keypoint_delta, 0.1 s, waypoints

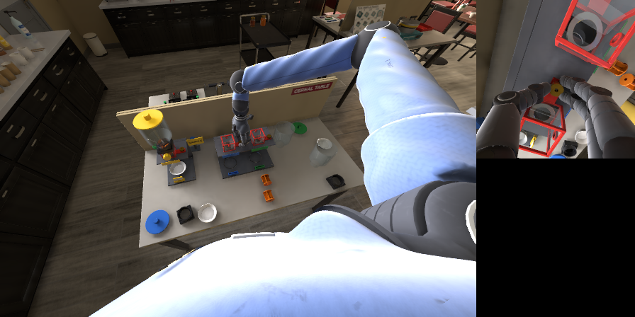R 13 722 606, 1 100 0, 60 -1 -80, 14, tips 0 -20 176, 15 17 180, -15 18 178. Base. Head -15 56. Camera 927, 0 83 55, 100 0 0

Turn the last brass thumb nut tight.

R497500498507499490484499509t500527487i500473487m500479491 B500500500 E501500
